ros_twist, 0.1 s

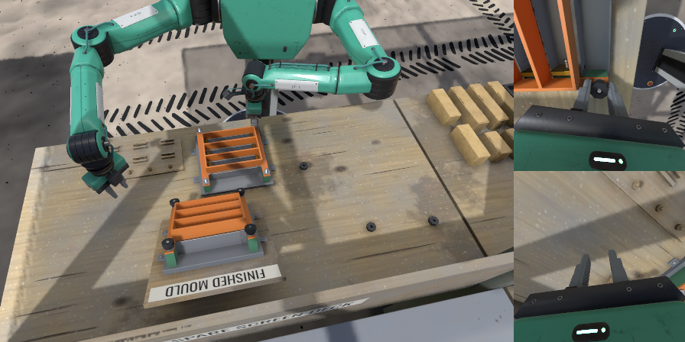R 720 -457 117, 0 0 -100, -83 56 0, 31. L 410 -47 76, 0 0 -100, -100 2 0, 27. Base. Camera 1188 -58 953, -54 2 -84, 1 100 1

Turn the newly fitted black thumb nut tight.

right_twist: {linear: {x: 0.000, y: 0.000, z: 0.000}, angular: {x: 0.00, y: 0.00, z: 0.00}}
right_gripper: {position: 0.031}
left_twist: {linear: {x: 0.000, y: 0.000, z: 0.000}, angular: {x: 0.00, y: 0.00, z: 0.00}}
left_gripper: {position: 0.000}
cmd_vel: {linear: {x: 0.000, y: 0.000}, angular: {z: 0.00}}
